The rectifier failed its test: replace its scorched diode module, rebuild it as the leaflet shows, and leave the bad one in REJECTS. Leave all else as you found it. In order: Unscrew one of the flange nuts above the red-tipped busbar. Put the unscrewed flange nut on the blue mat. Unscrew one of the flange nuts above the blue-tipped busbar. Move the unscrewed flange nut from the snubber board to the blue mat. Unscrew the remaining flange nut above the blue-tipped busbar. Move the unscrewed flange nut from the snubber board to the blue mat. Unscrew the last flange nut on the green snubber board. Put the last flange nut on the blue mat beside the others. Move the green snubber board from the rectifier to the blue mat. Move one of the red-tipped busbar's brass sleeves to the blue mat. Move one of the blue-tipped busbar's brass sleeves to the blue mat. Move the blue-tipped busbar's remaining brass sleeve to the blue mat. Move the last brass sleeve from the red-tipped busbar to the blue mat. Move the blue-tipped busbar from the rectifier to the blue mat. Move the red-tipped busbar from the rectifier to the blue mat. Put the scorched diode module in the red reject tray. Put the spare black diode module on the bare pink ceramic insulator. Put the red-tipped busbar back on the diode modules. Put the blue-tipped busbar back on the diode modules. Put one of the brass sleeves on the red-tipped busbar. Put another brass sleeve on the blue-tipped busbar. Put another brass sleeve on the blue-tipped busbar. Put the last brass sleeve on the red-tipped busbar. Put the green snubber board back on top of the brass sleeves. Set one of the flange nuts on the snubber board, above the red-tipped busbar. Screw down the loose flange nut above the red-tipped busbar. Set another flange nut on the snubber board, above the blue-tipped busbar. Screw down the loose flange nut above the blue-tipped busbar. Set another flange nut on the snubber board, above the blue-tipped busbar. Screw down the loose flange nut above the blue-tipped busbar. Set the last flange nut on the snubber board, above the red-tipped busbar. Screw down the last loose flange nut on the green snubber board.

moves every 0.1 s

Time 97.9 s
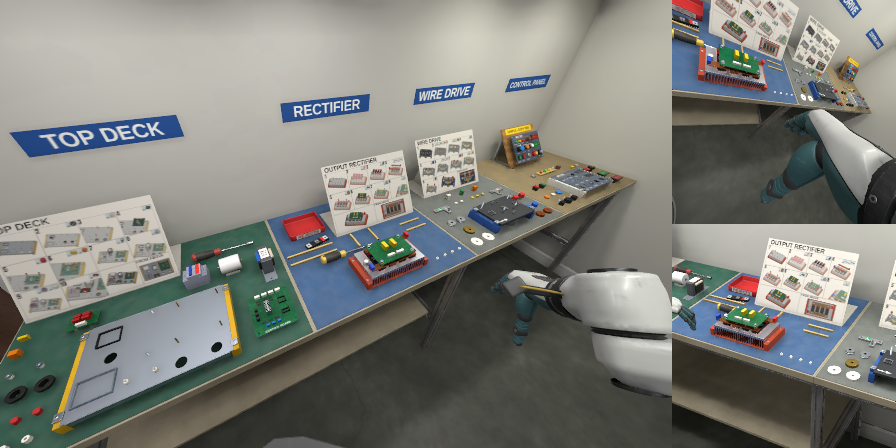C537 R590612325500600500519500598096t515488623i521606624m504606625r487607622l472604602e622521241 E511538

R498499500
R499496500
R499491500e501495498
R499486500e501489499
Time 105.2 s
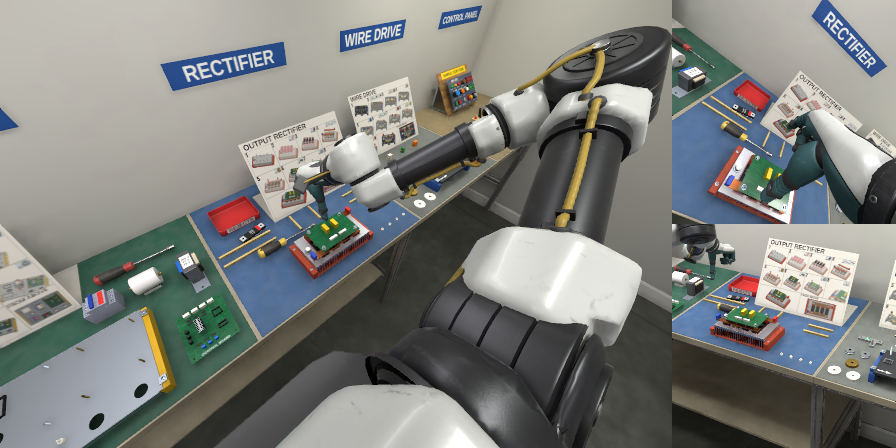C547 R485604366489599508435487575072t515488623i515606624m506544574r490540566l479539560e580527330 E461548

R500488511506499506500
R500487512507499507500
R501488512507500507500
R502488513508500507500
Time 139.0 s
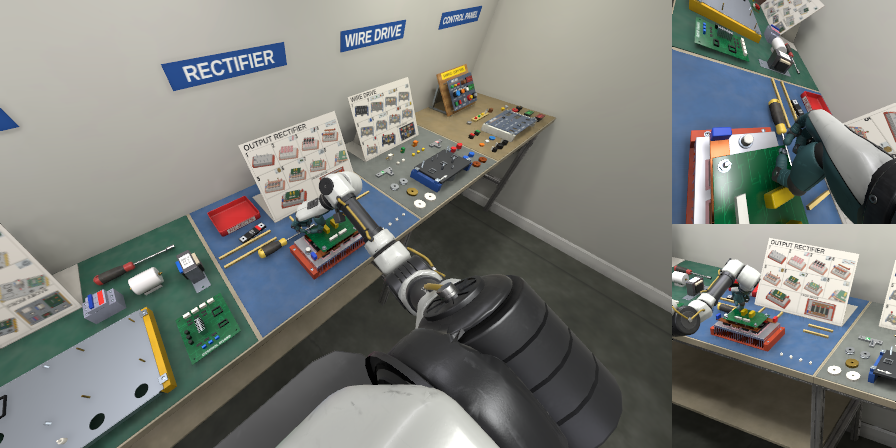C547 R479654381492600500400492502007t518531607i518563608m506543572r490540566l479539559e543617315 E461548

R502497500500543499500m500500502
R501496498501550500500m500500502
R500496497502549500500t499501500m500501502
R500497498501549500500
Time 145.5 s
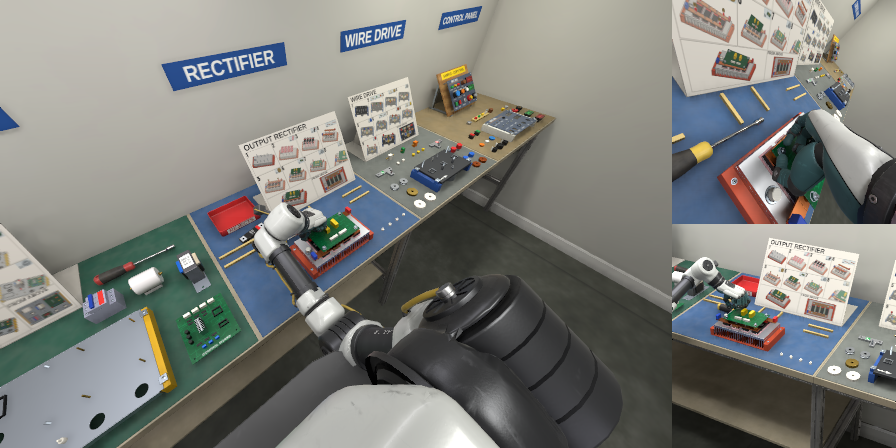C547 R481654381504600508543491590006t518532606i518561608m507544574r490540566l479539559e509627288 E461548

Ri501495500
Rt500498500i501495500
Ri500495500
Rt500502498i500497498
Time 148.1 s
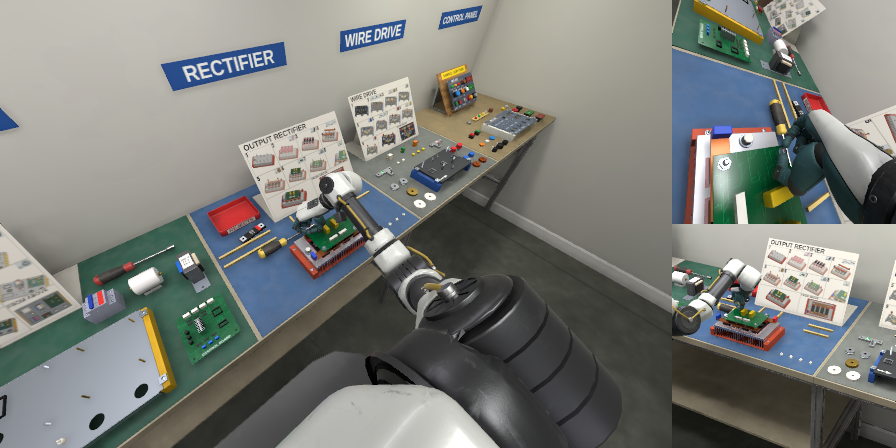C547 R478653381491600500401491496003t517533606i519559609m507544569r490540562l478540556e543617315 E461548

Rt500496500
R501498499500501499500
R502498500500516499500
R502497500500537499500t500498501
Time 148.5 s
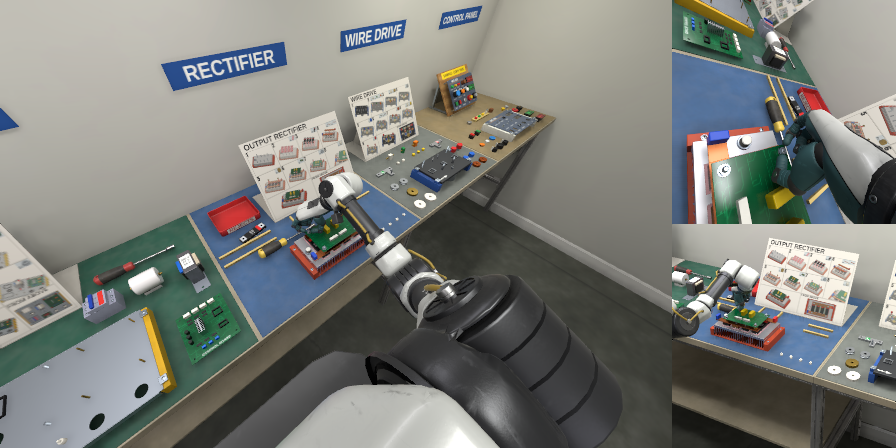C547 R479653381492600501401492511008t518530606i519562609m507544569r490540562l478540556e545618314 E461548

R502497498500548500500
R500496497501549501500t500501500i499501500m500500502r500500501l500500501
R499497498501548500500t500502500m500500503r500500502l500500502
R499498498501548500500i500500499m500500504
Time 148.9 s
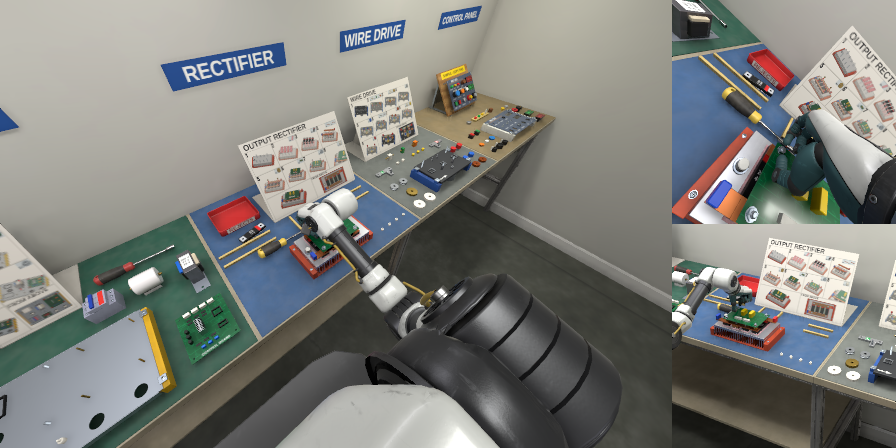C547 R479653381494600505432492573008t518531607i518563609m507544572r490540564l478540557e542627299 E461548

R500498499501548499500i500500499r500500502
R500499498501549499500r500500502l500500501
R500499498501551499500
R499500498501553499500
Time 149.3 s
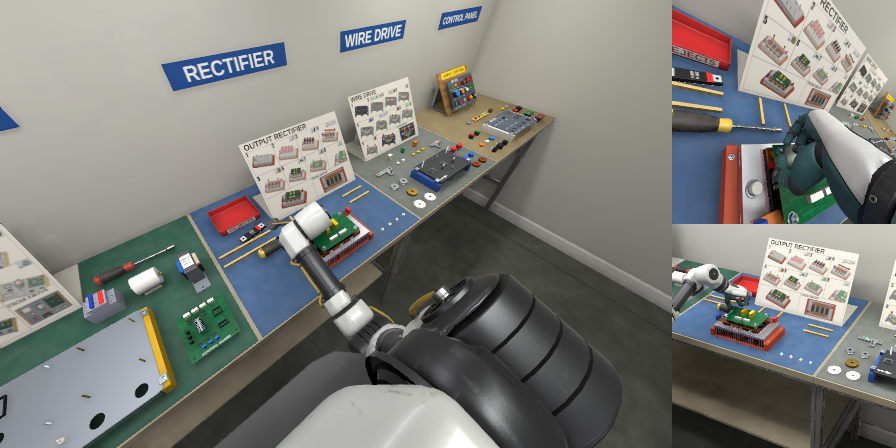C547 R481653381499600508496492600007t518531607i518563608m507544574r490540566l478540559e523631287 E461548

R499501498500555499500l501499501
R498500498500543499500
R499498499501521498500
R500498499
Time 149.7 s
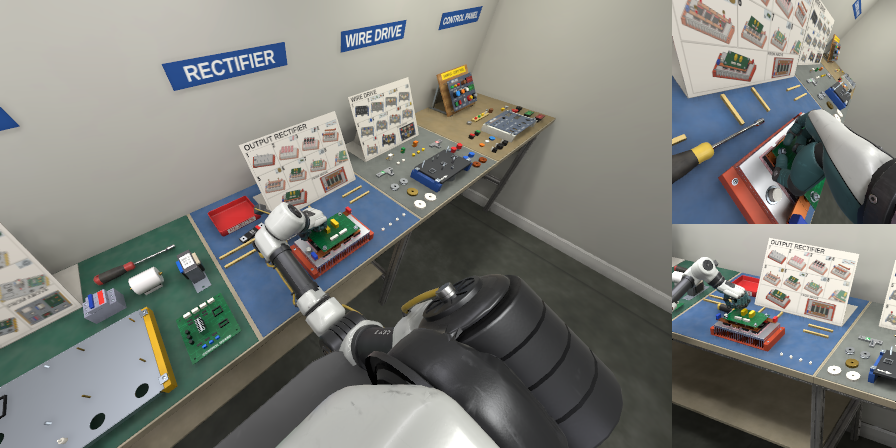C547 R481654381504600508543491590007t518531607i518563608m507544574r490540566l479539559e510627288 E461548

hold
Rt500501500i500499500
Rt500505500i501495500
hold
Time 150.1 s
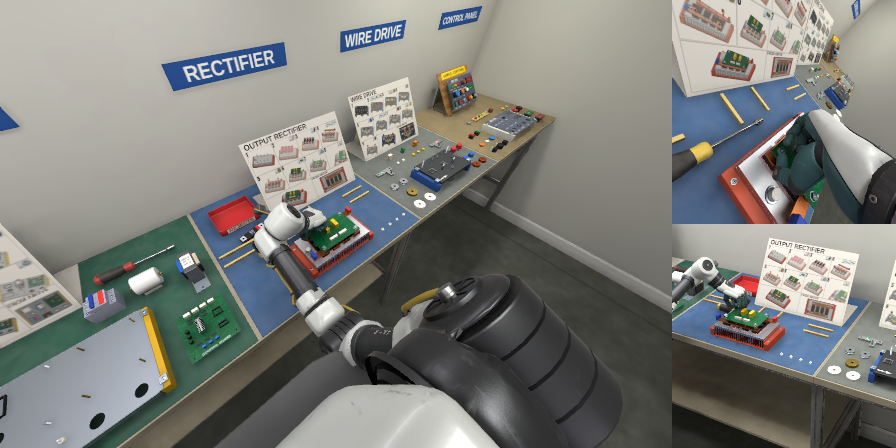C547 R481653381504600508543491590003t517533607i519560608m507544574r490540566l479539559e509627288 E461548

Rt500502500i500495500
Rt500498499i500495500
Ri500495500
Rt500502498i500498498
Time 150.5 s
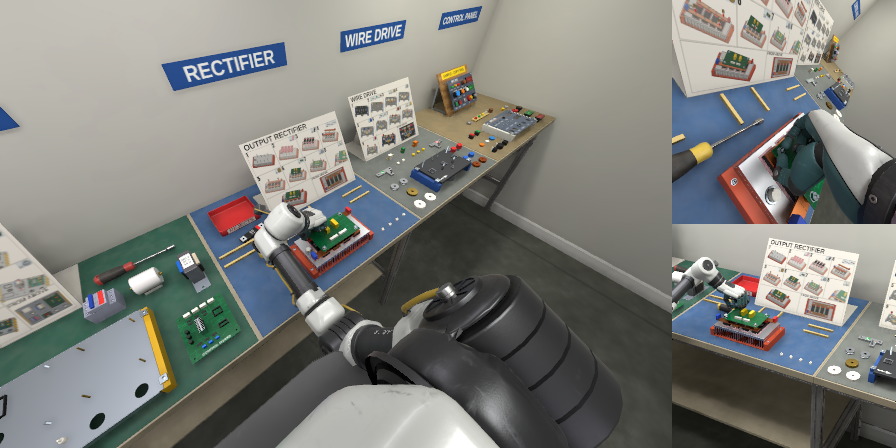C547 R481653381504600508543491590002t517532606i519555608m507544574r490540566l479539559e509627288 E461548

Rt501505498i501497497m500500498r500500498l500500498
Rt501507498i501496497m500500497r500500497
R499498499500486500500t501505498m500500497l500500497
R499499500499464500500m500500497r500500497
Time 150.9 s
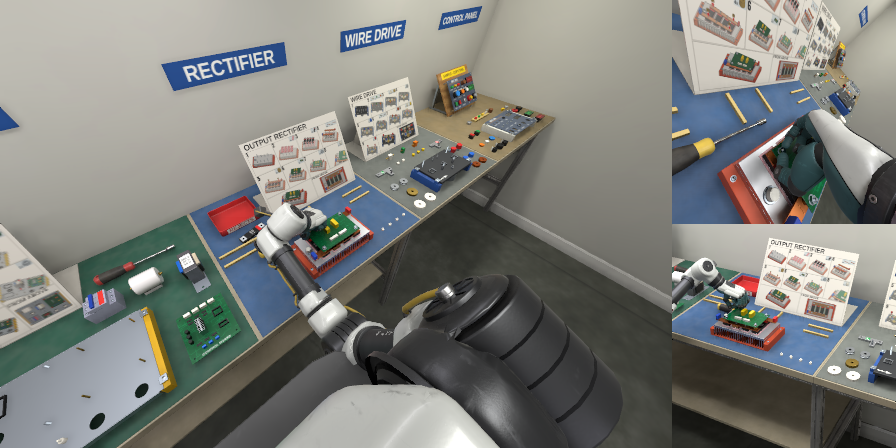C547 R481654381503600508530491595001t517534606i519556608m507544571r490540563l479539557e510628287 E461548

R499499500499450501500i501494497m500500497r500500497l501501498
R499499500500447501500t501504498i501495497m500500497r500500497l501501498
R499499499501448500500m500500497r500501498l500501498
R498499499500450500500
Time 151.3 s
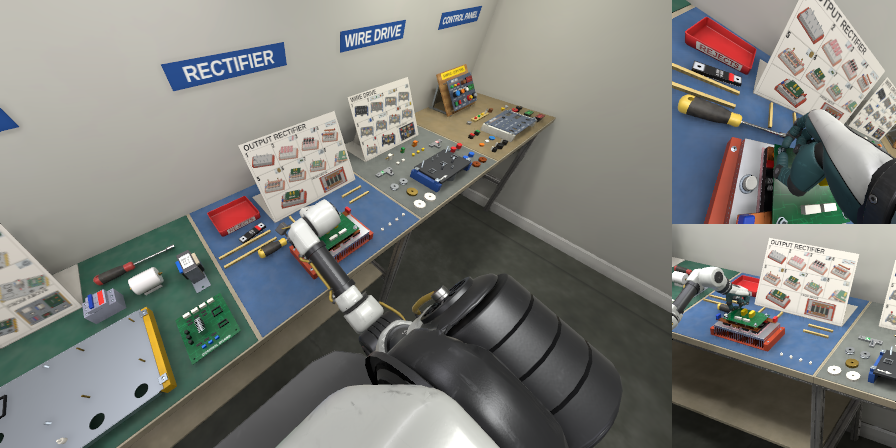C547 R480654382497600508457491590001t518534606i519557608m507544567r491541560l479540554e529630289 E461548

R498499499499452501500
R498498498499452501500t500504498i501494497m500500501
R499498498500452501500t500503499i501495498l500500501
R499499498499452500500i501494497m500500502r499500501
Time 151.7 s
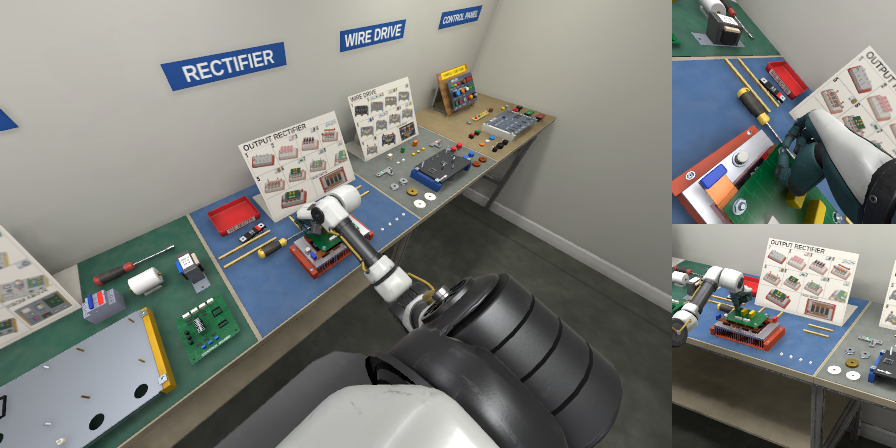C547 R479653381493600504409492542001t517535606i518557608m507544567r490541560l478541554e545624303 E461548

R499499498499449500500t501504498
R499498498499458501500
R499497498499478501500t501503499i501495497
hold
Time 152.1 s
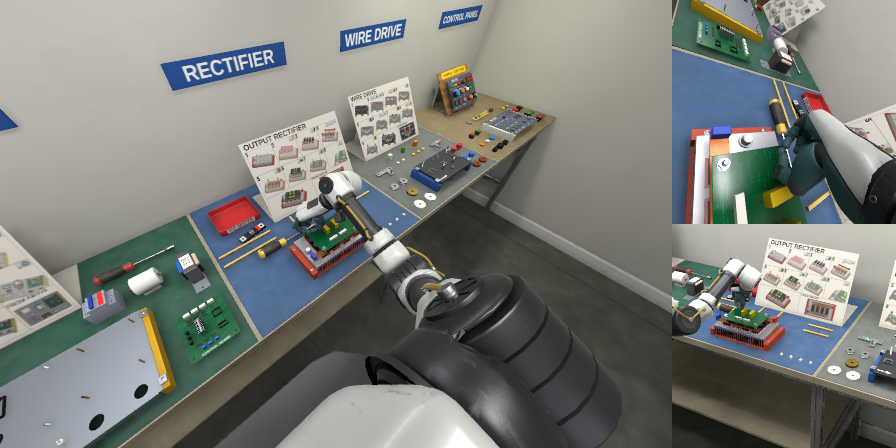C547 R478653381492600499400492496001t517534606i518556608m507544568r490541560l478541555e543617315 E461548

R500498498500499500500
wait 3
Rt500501500i500497499
Rt500501500i500500501
Rt500498500i500502500
